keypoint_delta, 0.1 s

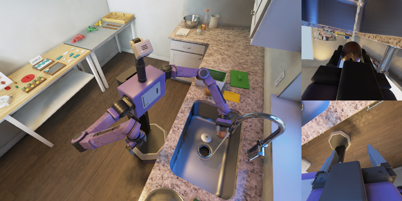R -133 786 320, 0 100 0, -68 0 -74, 94. L 460 993 465, -29 22 -93, 96 0 -29, 56. Base. Camera 1945, -6 76 64, 100 7 0

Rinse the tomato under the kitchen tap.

R500500500 L500500500494500502504500499 B500500500
